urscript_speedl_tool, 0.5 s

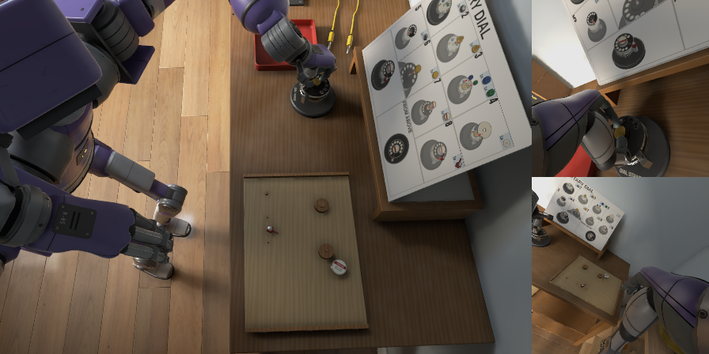R -189 530 136, 0 100 0, 100 0 -5, 96, tips 15 -12 123, 21 106 124, 4 106 125, -13 107 122. L 146 804 615, 0 100 0, -85 0 -52, 8, tips 18 -30 107, 18 -62 109, 6 -43 74, -10 -40 66. Base. Camera 1732, 2 92 40, 100 -2 0

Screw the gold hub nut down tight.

speedl(in_tool([0.000, 0.000, 0.000, 0.00, 0.00, 0.00]), a=5) # right
rq_move(0) # right
set_thumb([0.000, 0.000, 0.000]) # right
set_index([0.000, 0.000, 0.000]) # right
set_middle([0.000, 0.000, 0.000]) # right
set_ring([0.000, 0.000, 0.000]) # right
speedl(in_tool([0.002, -0.001, 0.000, 0.00, 0.00, 1.06]), a=5) # left
rq_move(255) # left
set_thumb([0.002, -0.025, -0.011]) # left
set_index([0.003, 0.020, -0.011]) # left
set_middle([0.000, 0.000, -0.012]) # left
set_ring([0.000, 0.000, -0.011]) # left
set_base([0.000, 0.000, 0.000])
